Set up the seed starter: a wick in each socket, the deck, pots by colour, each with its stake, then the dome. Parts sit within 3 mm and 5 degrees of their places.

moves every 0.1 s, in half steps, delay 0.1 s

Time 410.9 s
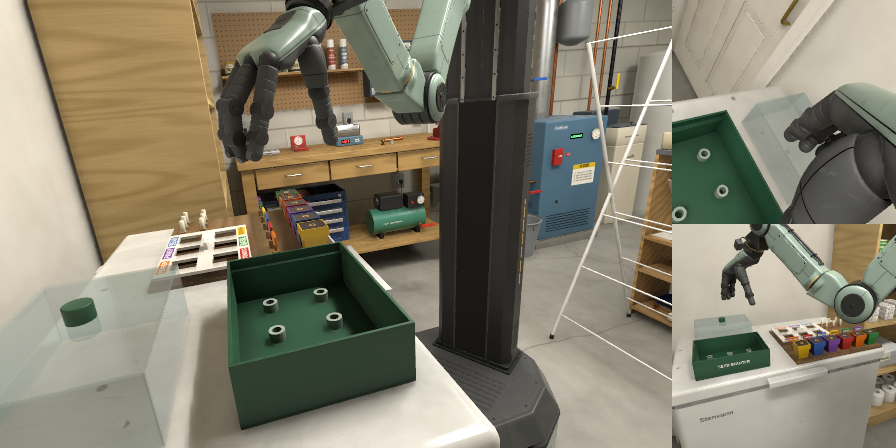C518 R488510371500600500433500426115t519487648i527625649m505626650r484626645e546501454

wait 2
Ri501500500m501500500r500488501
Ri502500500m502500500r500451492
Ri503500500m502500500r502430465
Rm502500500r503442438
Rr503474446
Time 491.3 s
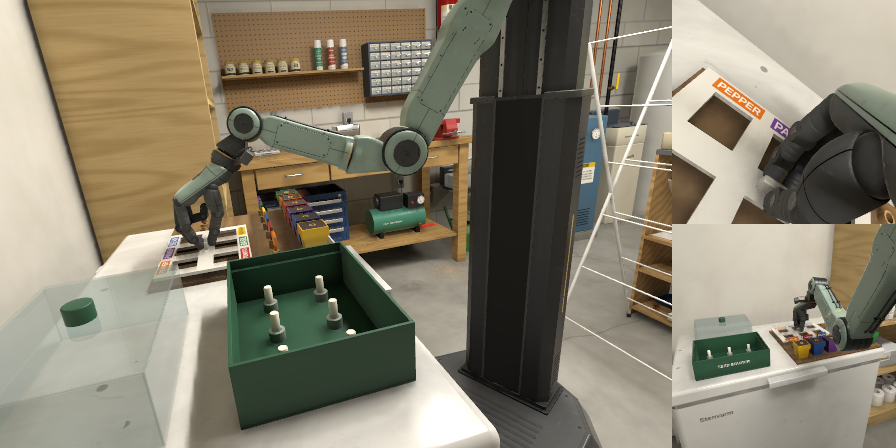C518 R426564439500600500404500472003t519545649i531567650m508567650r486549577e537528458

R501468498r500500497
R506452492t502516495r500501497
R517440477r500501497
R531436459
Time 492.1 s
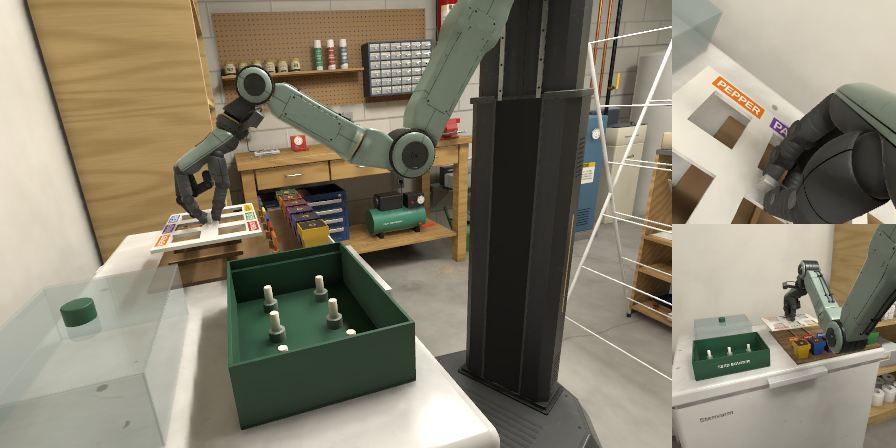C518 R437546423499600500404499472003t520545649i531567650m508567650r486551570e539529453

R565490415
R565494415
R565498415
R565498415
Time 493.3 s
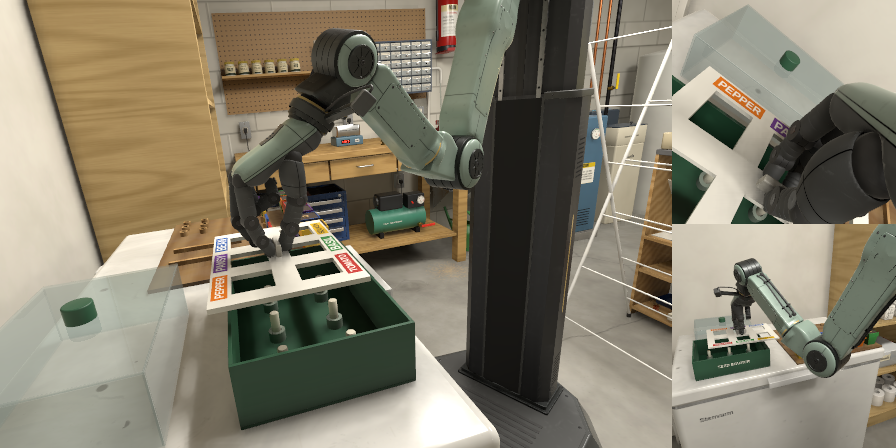C518 R480544367500600500404500473003t520545649i531567650m508567650r486551568e558532433

R537516453
R518518475
R506512492
hold
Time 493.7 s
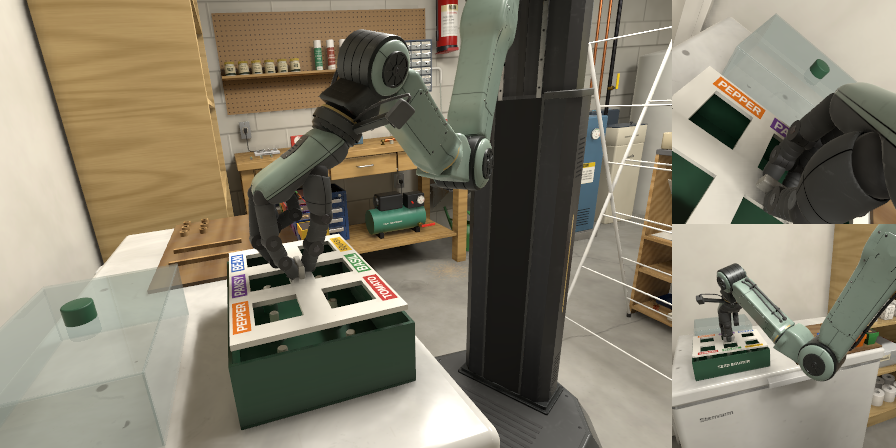C518 R487547358500600500404500472003t520545649i531567650m508567650r486551568e561532430

hold
hold
R500500500504500506500
R500502500506500511500
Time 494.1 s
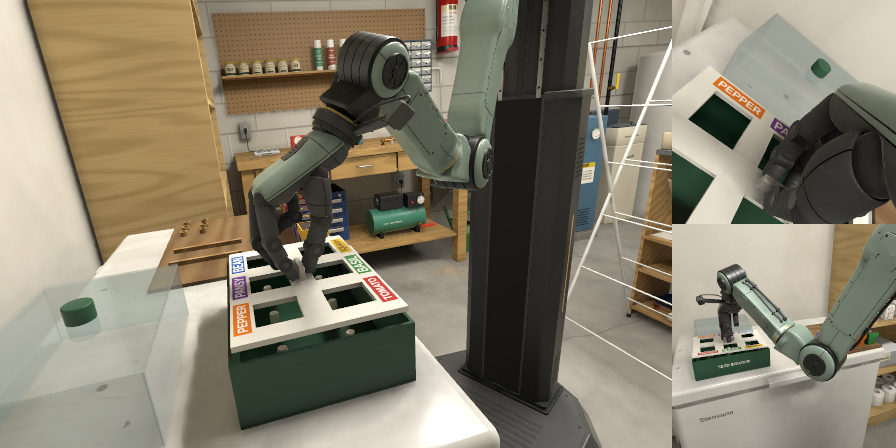C518 R486548358499600500404499472003t520545649i531567650m508567650r486551568e561532430

R503508499505498509500
R503510499
R503508499
R503504499
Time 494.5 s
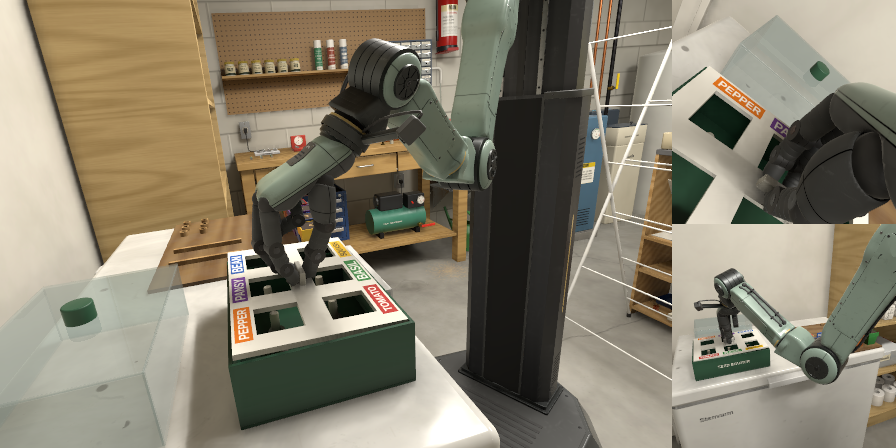C518 R487549358494600503404495472003t520545649i531567650m508567650r486551568e563533430

R503508499498500499500
R500512500497502497500
R497516501498500495500
R497516501498500495500
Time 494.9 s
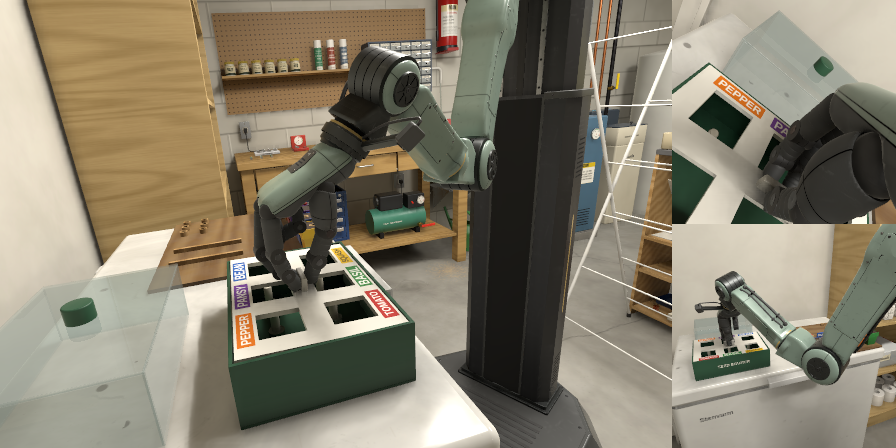C518 R487552358496600502404497472003t520545649i531567650m508567650r486551568e564533431

R497510501498500495500
hold
R500498500500500500500
hold
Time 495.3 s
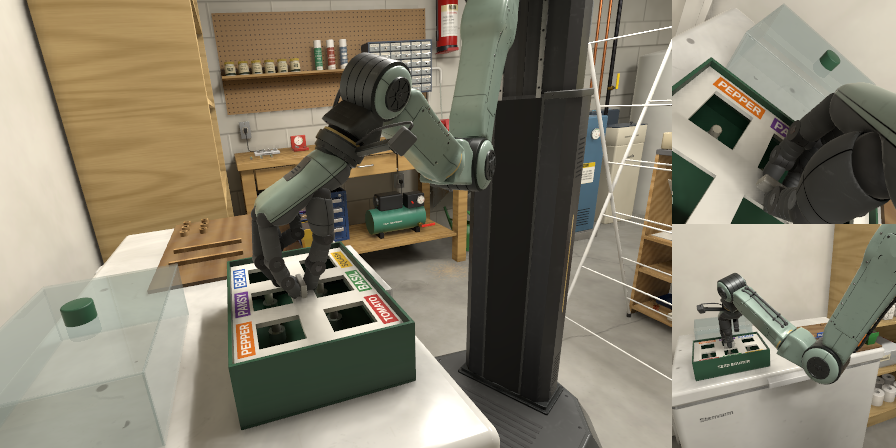C518 R486554358499600501404499472003t520545649i531567650m508567650r486551568e563533431

R500500500t501512496i498494498m500495498
Rt500504499i499498500m500498500
R500502500t500499500i500501500m500501500
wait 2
Rt500499500i500501500m500501500
R502498501t500497500i500504500m500503500
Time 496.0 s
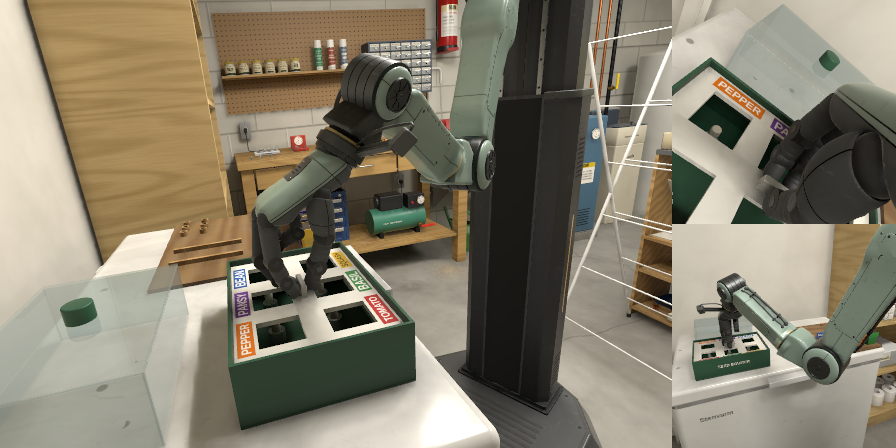C518 R486554358499600501404499472006t519543649i531568650m508568650r486551568e563533431

R502482501t500493500i500508500m500507500r500499503
R500468504t500491500i500511500m500509500r500499506
R496468523t500490499i500511500m500510500r500497508
R494478548t500490499i500510500m500511500r500499507
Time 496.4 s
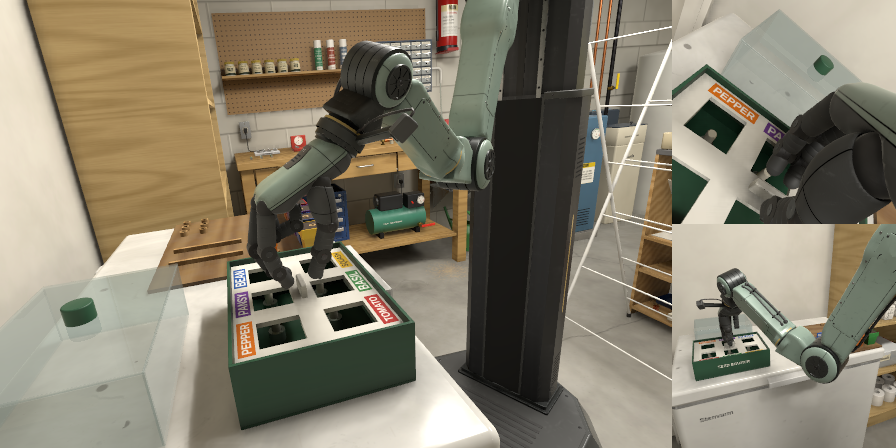C518 R487549359498600501404499472023t519535649i531578650m508577650r486550572e562533431

R491488579t500490500i500510500m500511500r500499505
R490494601t500489500i500510500m500511500
R490498610t500489500i500511500m500511500r500500502
R489500611t500490500i500509500m500509500
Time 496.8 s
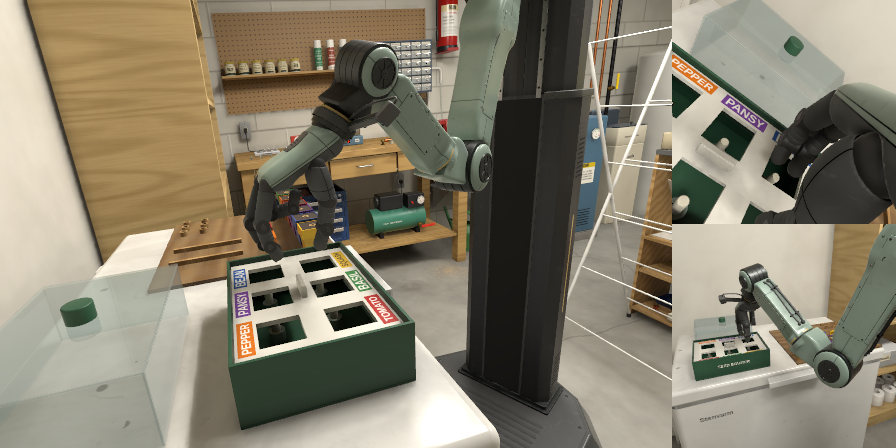C518 R485547377498600501404499472049t519522649i531591650m508591650r486548579e564536439

R488504611t500494500i500505500
R488504611501500498500
R488504611
R489504611
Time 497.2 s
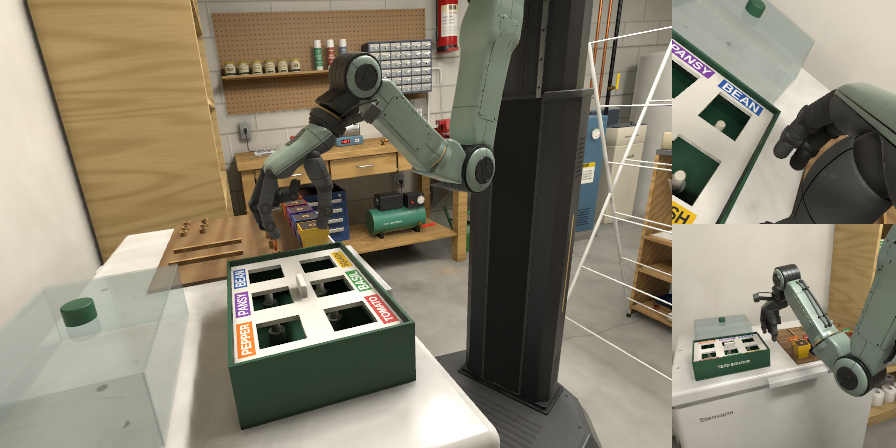C518 R482547402499600500404499472063t519515649i531598650m508598650r486548580e570539451

R489504611
R488504611
R488504609
R488504609500502500500
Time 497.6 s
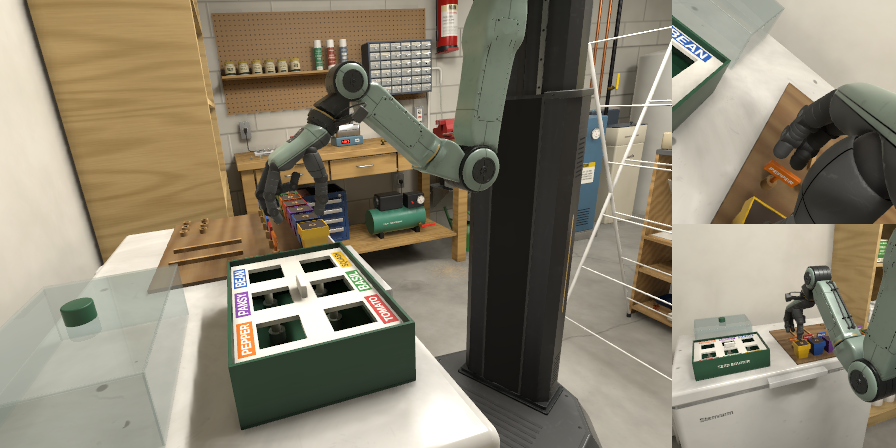C518 R480548427499600500404499472064t519515649i531598650m508598650r486548580e575540458

R489506611
R487506611
R488508604
R489508592501500498500
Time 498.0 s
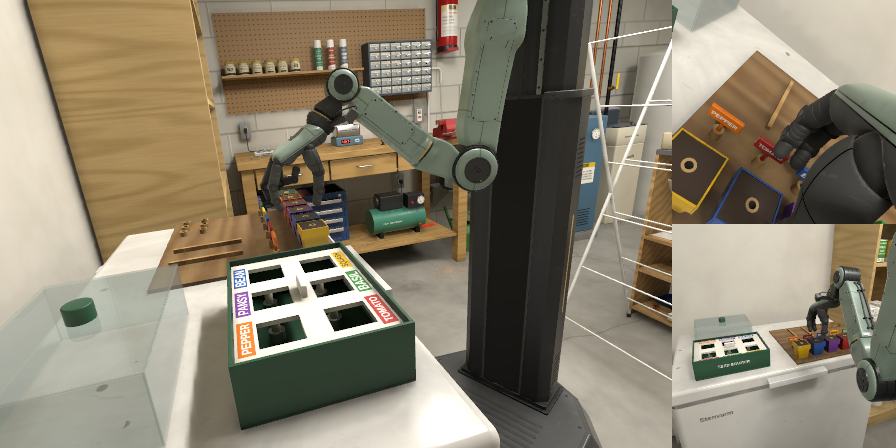C518 R477549451499600499404499472064t519515649i531598650m508598650r486548580e576541462

R493510565
R497512536
R501508513
hold
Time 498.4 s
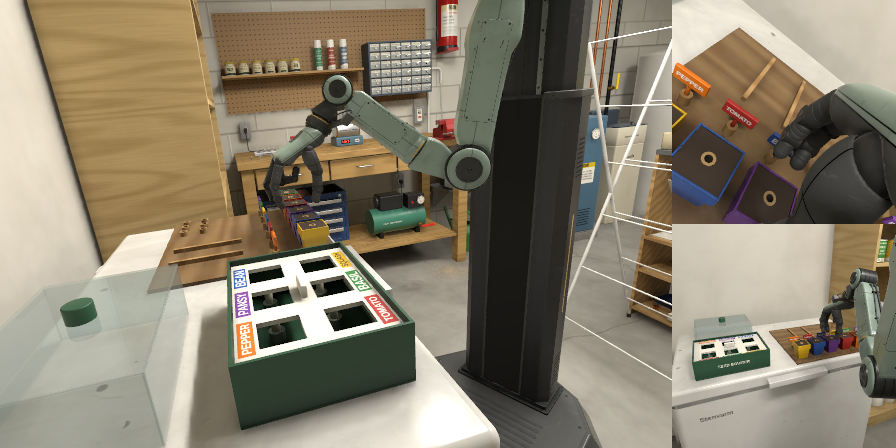C518 R476552463500600499404500472064t519515649i531598650m508598650r486548580e575540464

hold
R498500499
R498504499t500503500i500498500m500498500
R500522500t500507500i500495500m500495500
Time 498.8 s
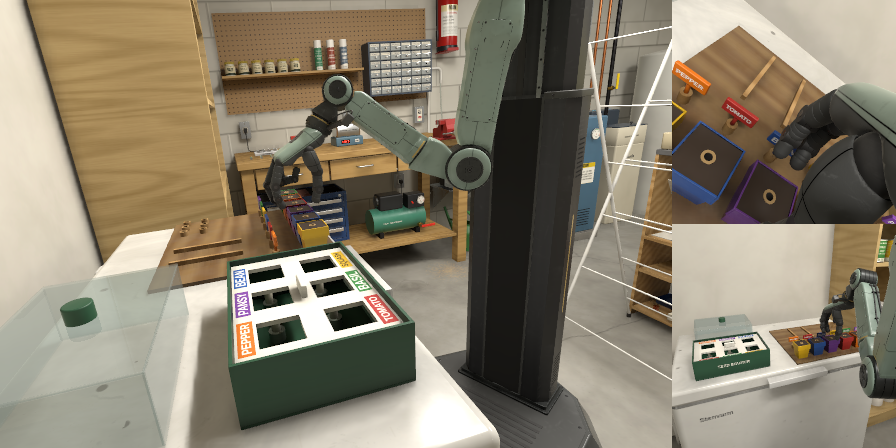C518 R476552463500600500404500472063t519515649i531598650m508598650r486548580e575540464

R502538501m500495500
R502528501i500495500m500495500
R500510500t500499500i500495500m500495500
Ri500495500m500495500
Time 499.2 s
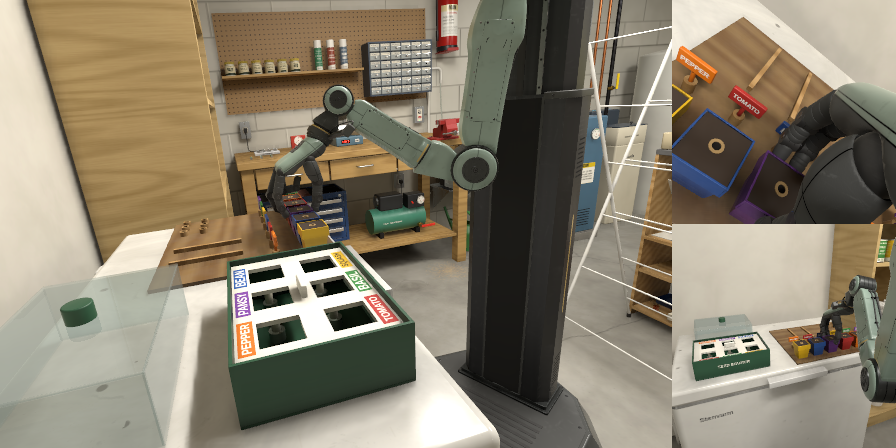C518 R476557463500600500404500472053t519520649i531592650m508592650r486548580e578541464

Rt501503500i499500500m500499500r500500499
Rt501509499i499500500m500500499r500500496
hold
R500494500i500497500m500497499r500500496
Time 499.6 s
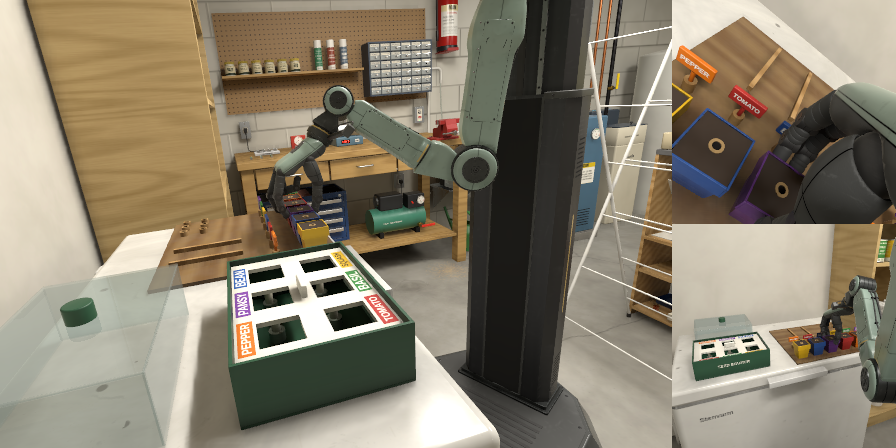C518 R476557463500600500404500472052t519521649i530591650m508591650r486549577e578541464

R500486500r500500497
R498470499r500500497
R500454496r500501497
R500434480500492500500
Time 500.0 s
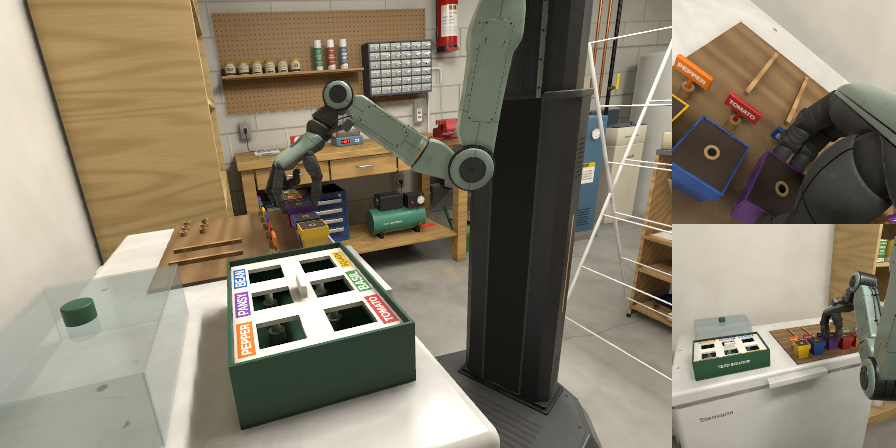C518 R476553463500600500404500472051t520521648i531591650m509591650r486549573e576541464

R500426465500484500500r500501497
R499434445500476500500
R501450426501470498500
R502466418501466498500
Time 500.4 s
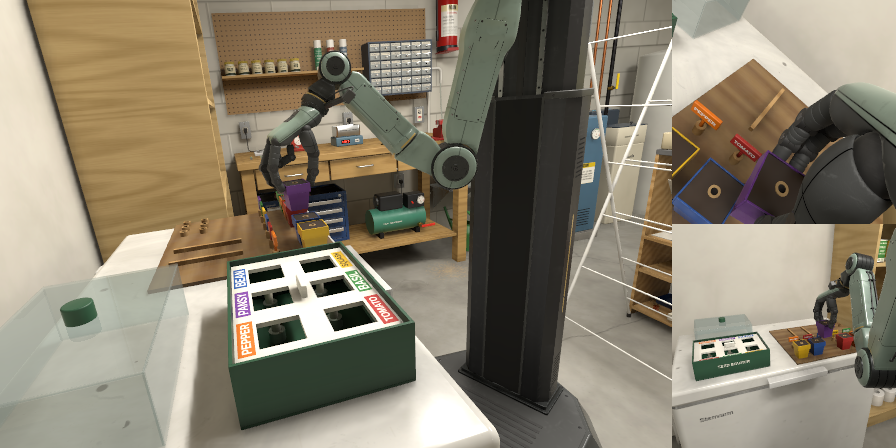C518 R476539454500600500409500459051t520521648i531591650m509591650r486550570e567539465

R501478415498464499500
R501488415498464499500
R501496415498464499500
R501500415498464499500
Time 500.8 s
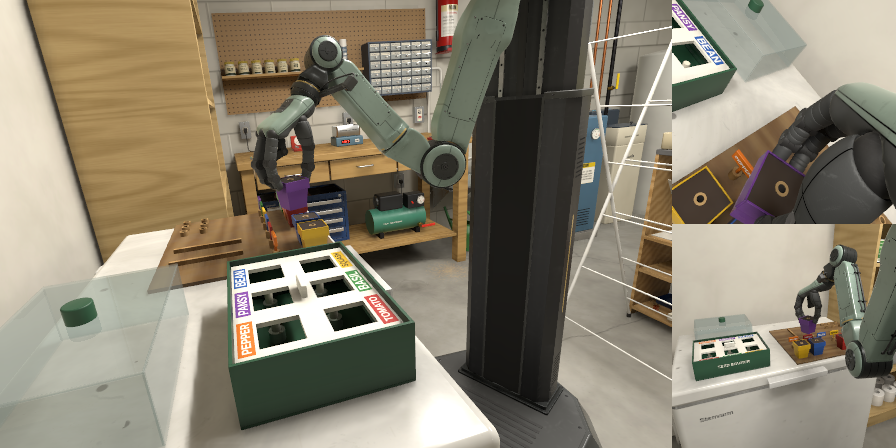C518 R476534435500600501423501437051t520521648i531591650m509591650r486550570e558537461

R501500415497464501500
R502502413497464501500
R501502415498464499500
R501500415498464499500
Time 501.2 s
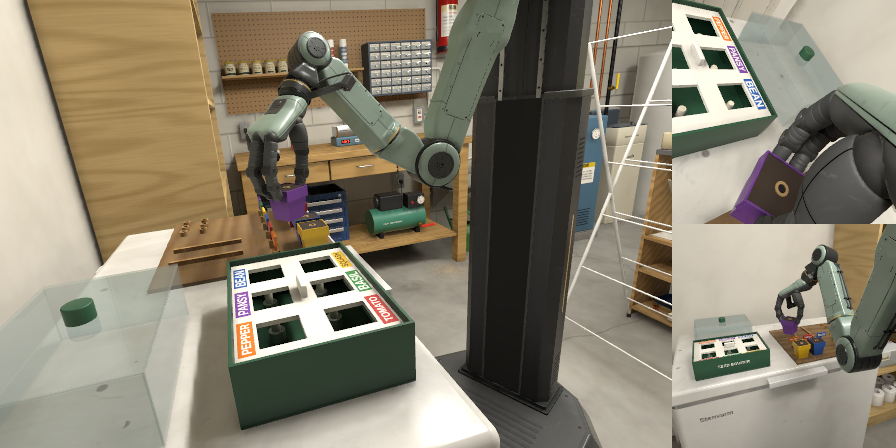C518 R477535417500600501443500418051t520521648i531591650m509591650r486550570e553535456

R499500414498464499500
R501502415497466501500
R502502413497466501500t499506499r500501499
R501500415500464500500
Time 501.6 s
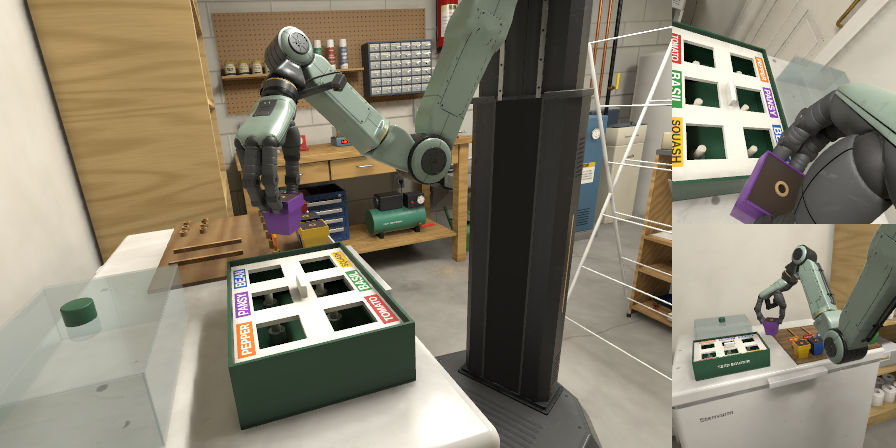C518 R477535398500600500467500406051t520521648i531591650m509591650r486550570e546532450

R501500415500464500500
R501502415497464501500
R501502415497466501500
R501502415498466499500
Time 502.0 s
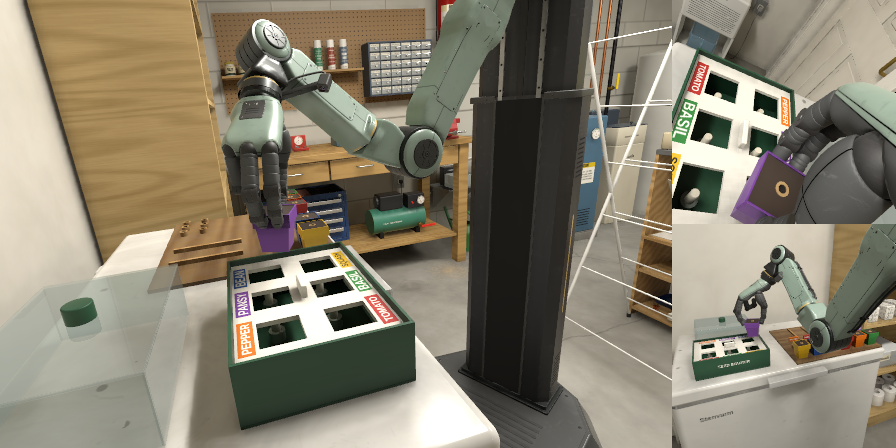C518 R477535379500600501494501400051t518521648i531591650m509591650r486551569e539527441

R500504417498466499500
R501510419497466501500
R501516426497468501500
R501522450497478501500
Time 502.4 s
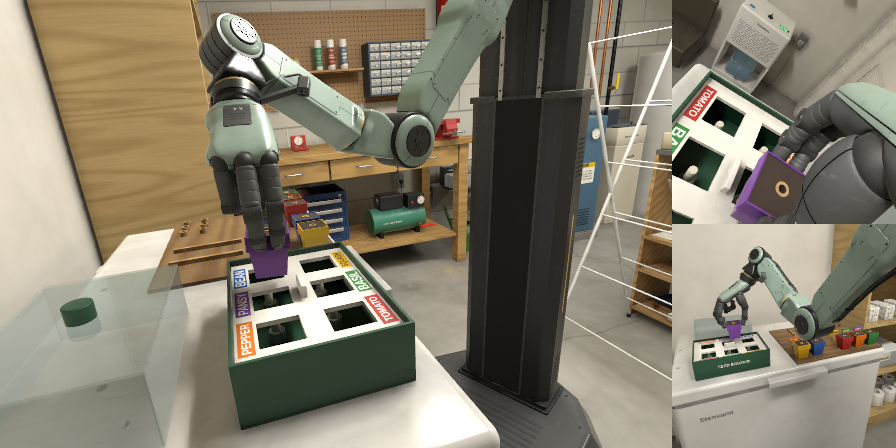C518 R477537361500600501520501402051t518521648i531591650m509591650r486551569e532519430

R501524474499490502500
R500516491
R500504500498500499500
hold
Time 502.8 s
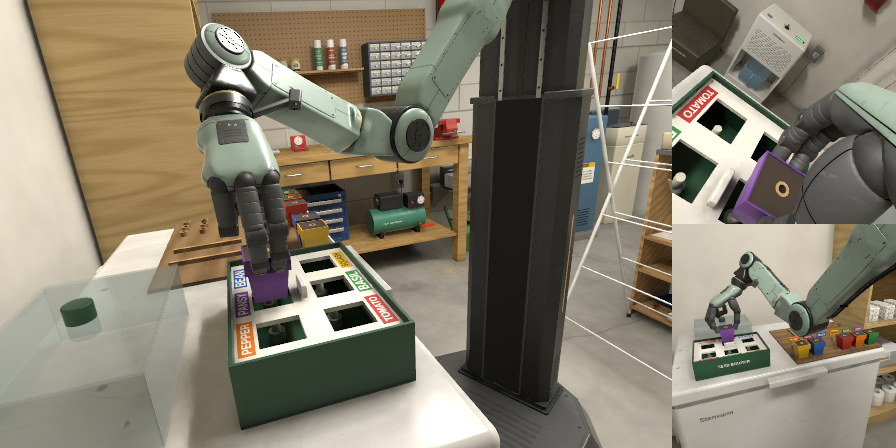C518 R477541355500600501527501404051t518521648i531591650m509591650r486551569e531516426

R500500500t501506500m499497500
hold
R499502502499500497500
R498504504498500495500
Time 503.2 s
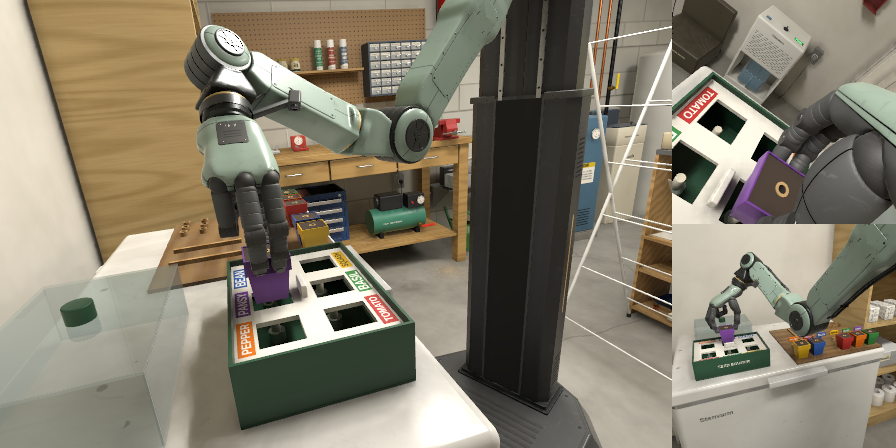C518 R477541355501600500527500404051t519521649i531591650m508591650r486551569e531516426

R498510504498502495500
R499518502
R500528500500500500500
R501532498
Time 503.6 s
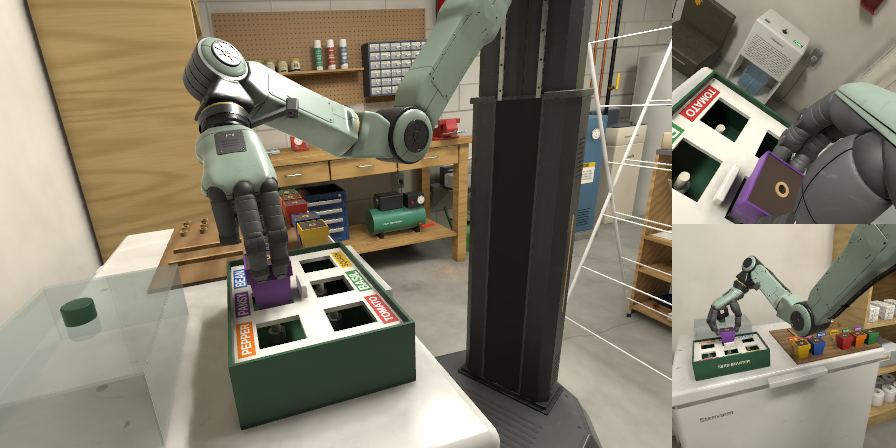C518 R477544356504600499527498404051t519521649i531591650m508591650r486551569e531517427

R500530500
R500526500
R500522500
R502520501
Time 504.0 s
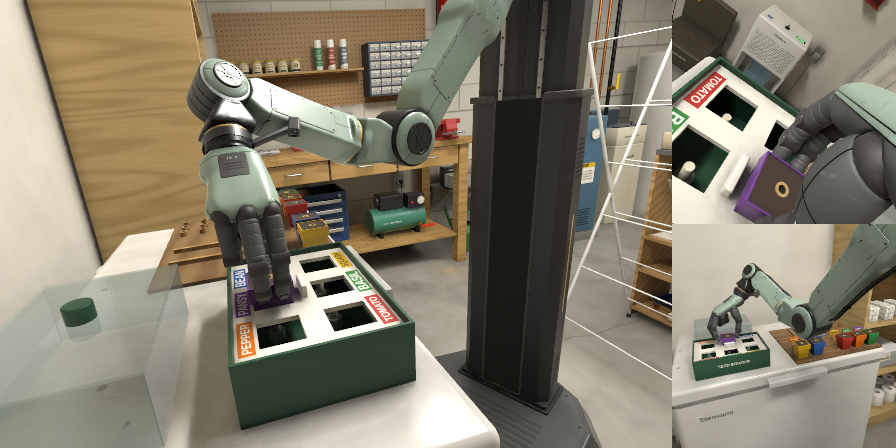C518 R477551356503600499527498404051t519521649i531591650m508591650r486551569e532518428

R500512500
R500504500
hold
hold
R500502500t500503500i500498500m500498500
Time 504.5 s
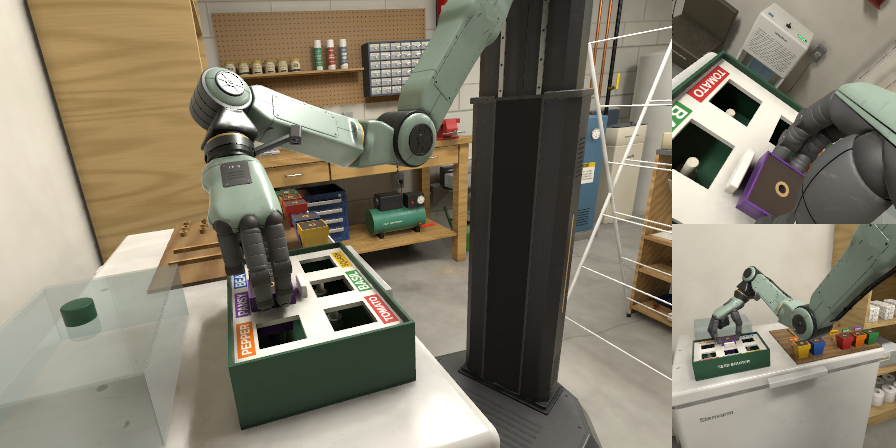C518 R477553356503600499527498404051t519521649i531591650m508591650r486551569e533518428

Rt500499500i500499500m500499500
Ri500501500m500501500
hold
Rt500499500i500502500m500502500
R500498500i500502500m500502500
R500482500t500495500i500505500m500505500r500500501
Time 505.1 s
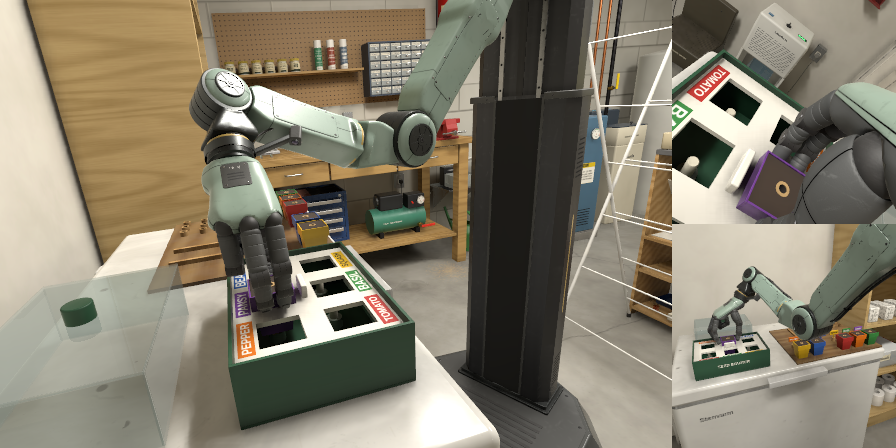C518 R477553356503600499527498404054t519519649i531593650m508593650r486551569e533519428

R498466504i500505500r500498505
R497466521500506500500t501497500r500499506
R496476544500512500500r500499507
R494486572500520500500r500499506
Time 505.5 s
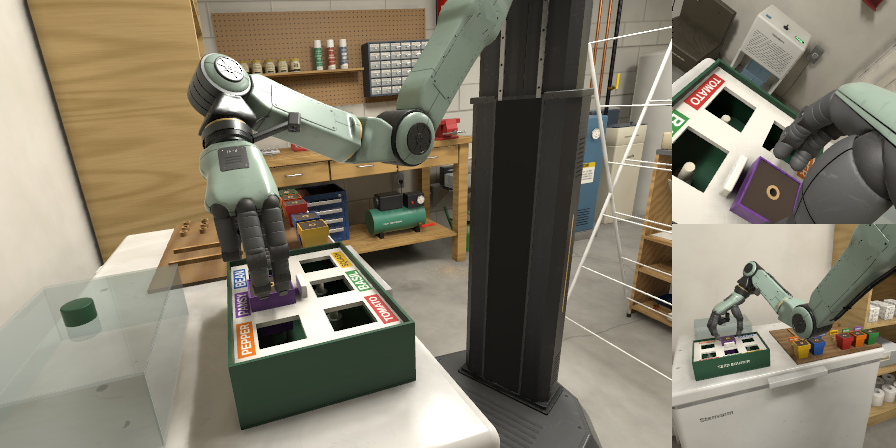C518 R477548358503600499525498403063t519515649i531598650m508597650r486549573e532518429

R491492593501526498500
R490498605503530499500
R489500607503530499500r500500501
R489502607502530501500
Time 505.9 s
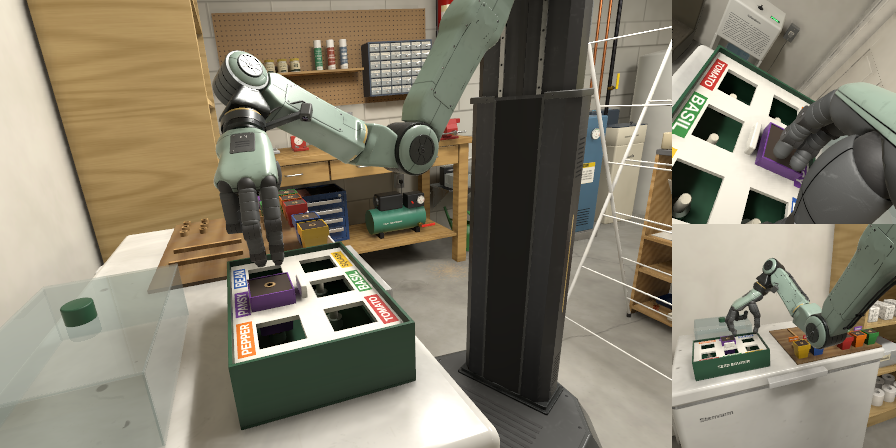C518 R475545376503600498507498400064t519515649i531598650m508598650r486548579e537525439

R489504607502530501500
R489504607503530499500
R489504607503530499500
R489504607503530499500
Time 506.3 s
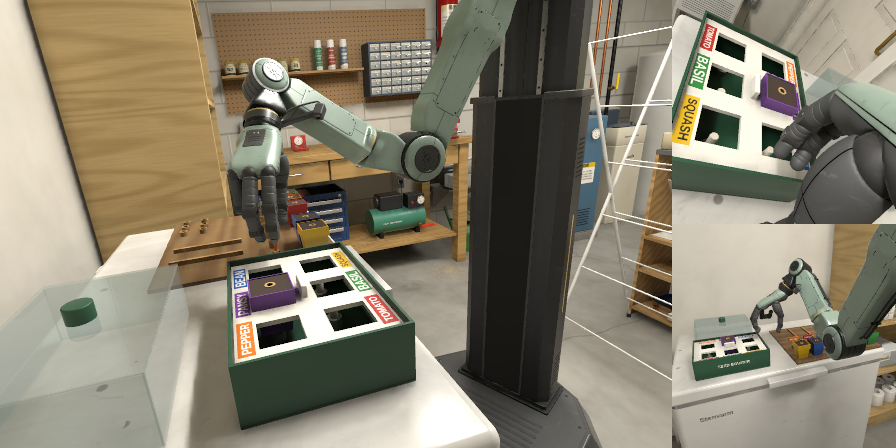C518 R473546400502600498484498401064t519515649i531598650m508598650r486548579e544531451

R489504607503530499500
R489504607502530501500
R489504607502530501500
R489504607503530499500
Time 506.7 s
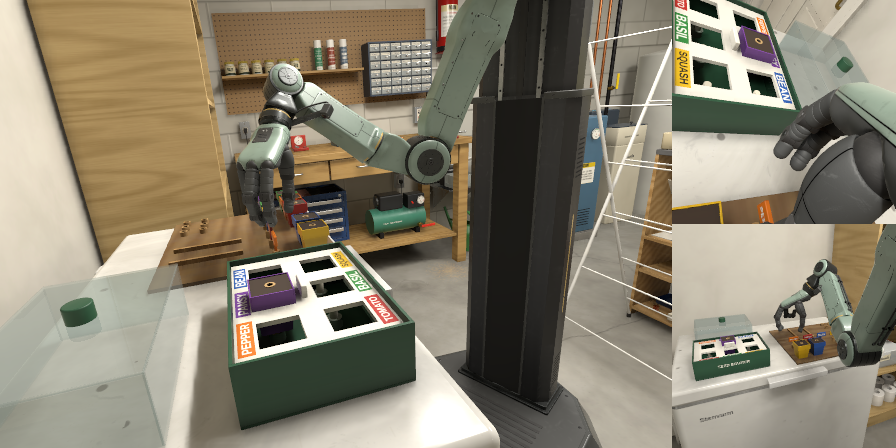C518 R470546423502600498462499408064t519515649i531598650m508598650r486548579e550534460

R488504609503530499500
R488504609504530500500
R489504607504530502500
R487504606502530501500
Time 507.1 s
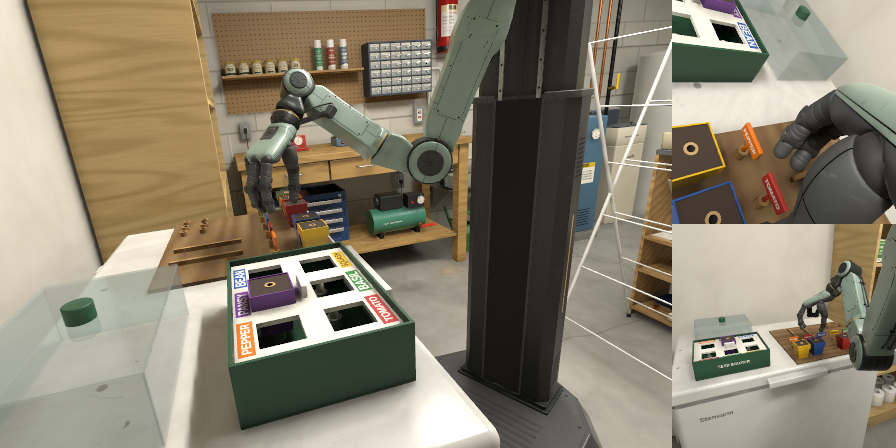C518 R468547447501600498442499419064t519515649i531598650m508598650r486548579e553535466

R489504607503532499500
R489504607503532499500
R487504606502530501500
R487504608504530502500
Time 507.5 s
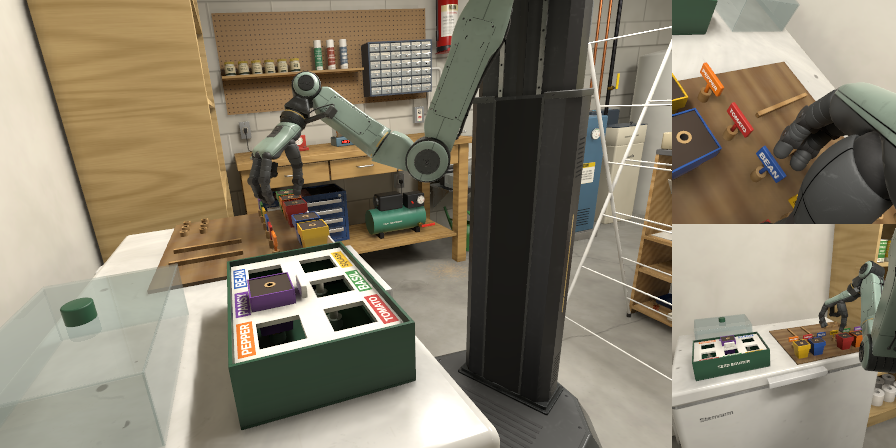C518 R466548470501600498424500435064t519515649i531598650m508598650r486548579e555535472

R489504607504530500500
R489504607502530501500
R488504604502530501500
R491508599503528499500
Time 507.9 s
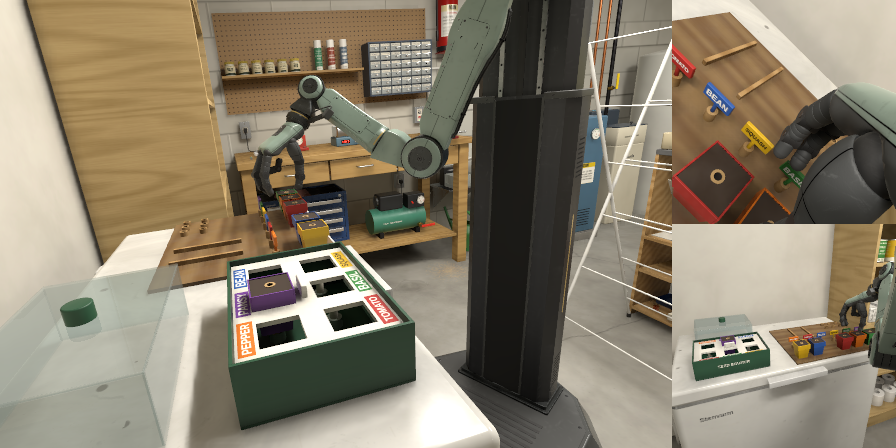C518 R463549494500600499411500454064t519515649i531598650m508598650r486548579e554534479

R491508588502524501500
R493510560504518502500
R496512533502510501500
R499508513502504501500
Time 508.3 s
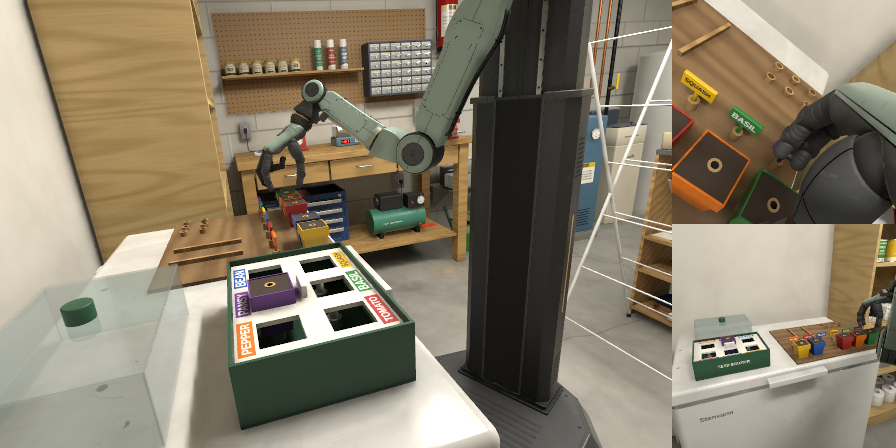C518 R462551512500600499404500470064t519515649i531598650m508598650r486548579e553533485

hold
hold
R501522498t500502500i500499500m500498500
R501542498t500505500i500495500m500494500
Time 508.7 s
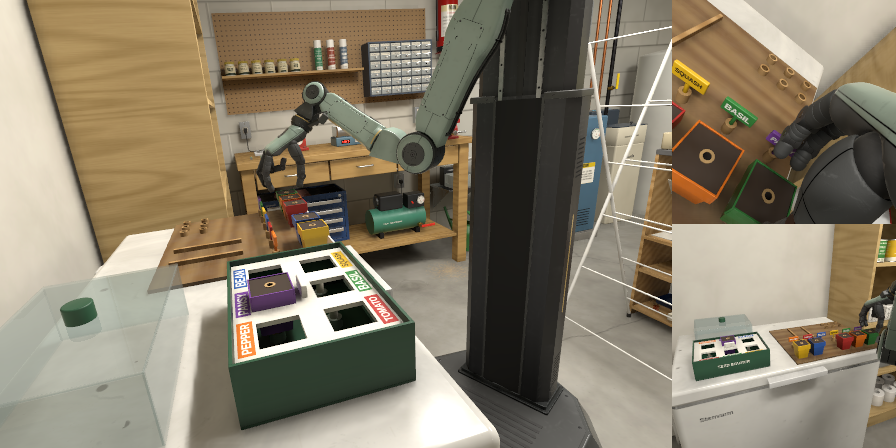C518 R461552514500600500404500472064t519515649i531598650m508598650r486548579e553533485

R501532498
Rt500504500i500495500m500494500
Rt500504500i500494500m500494500
Rt500499500i500494500m500499500
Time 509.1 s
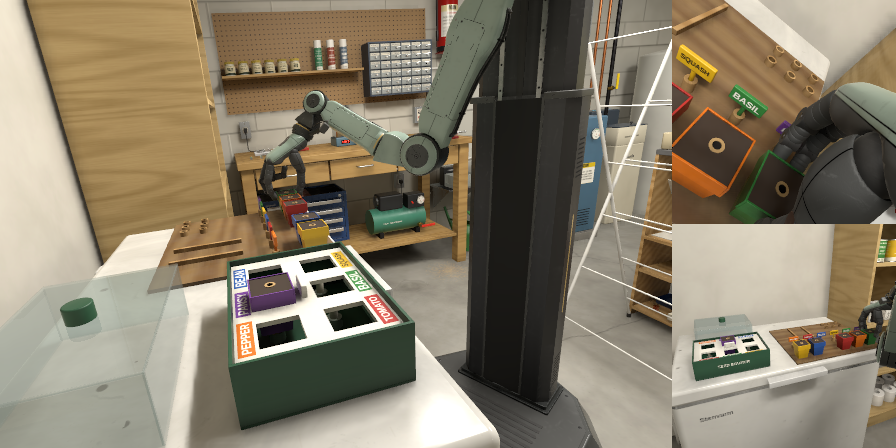C518 R461558514500600500404500472054t520519649i531593650m508592650r486548579e555534483

Ri500498500m500500499
R500498500t500505499i500499499m500497498
R500494500t501509499i500498499m500495499r500500497
R500486500r500500496
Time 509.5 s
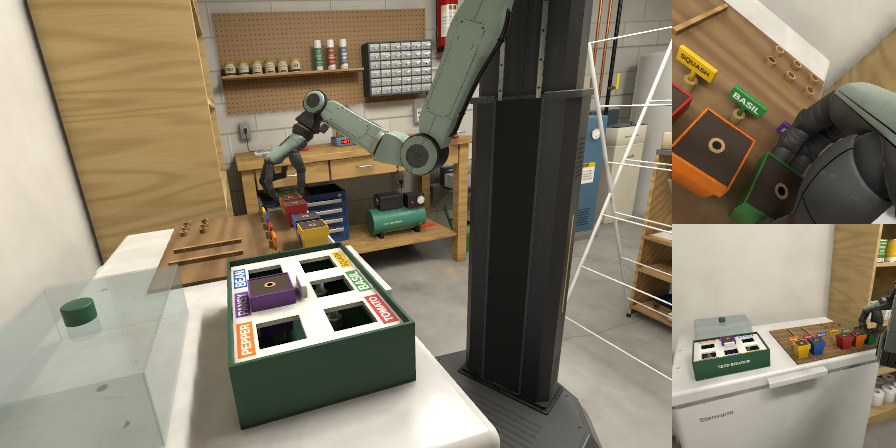C518 R461557514500600500404500472053t520518649i531590650m508590650r486548579e555534483

R501466498
R501448494t500507499r500500497
R504430477r500500497
R511424457r500501497
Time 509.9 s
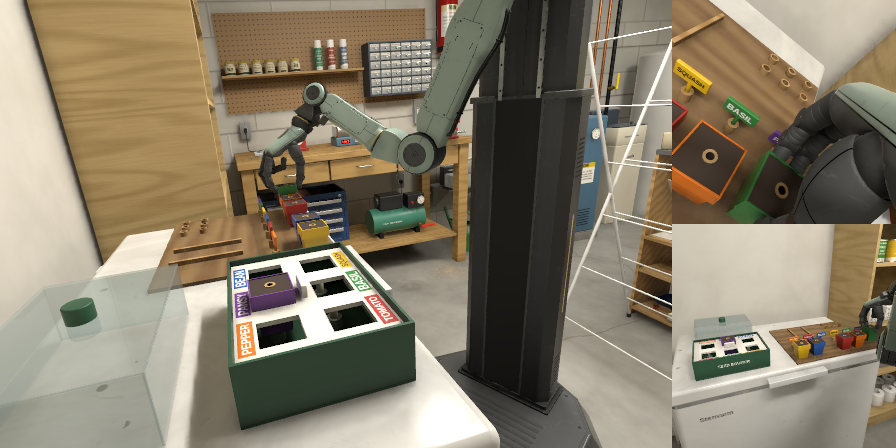C518 R461550513499600500404499472051t520519649i531590650m508589650r486548575e553533485

R516434430r500501497
R521450411
R523470396r500501497
R525486391
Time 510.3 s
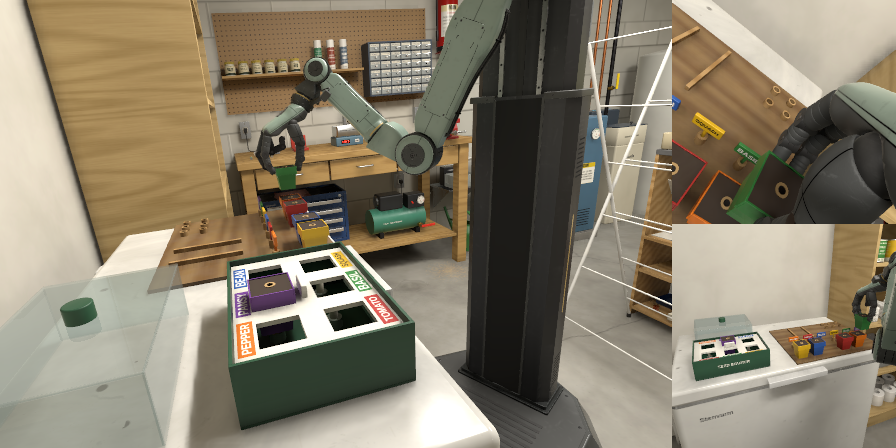C518 R465536499499600500404499472051t520519648i531590650m508589650r486549571e552533481

R525496391
R525500391
R525502395498492499500
R524504399498480499500
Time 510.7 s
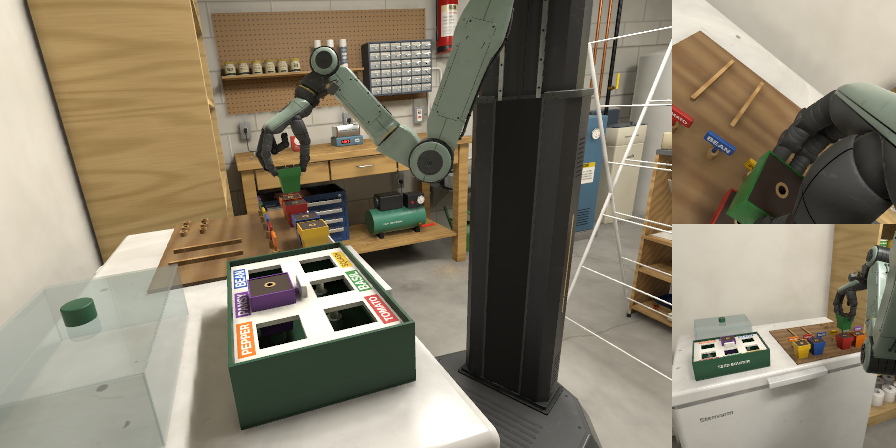C518 R470535476499600501404500472051t520519648i531590650m508589650r486550569e558536471

R521504404498470499500
R521504411498464499500
R520502412498462499500
R521502411498462499500
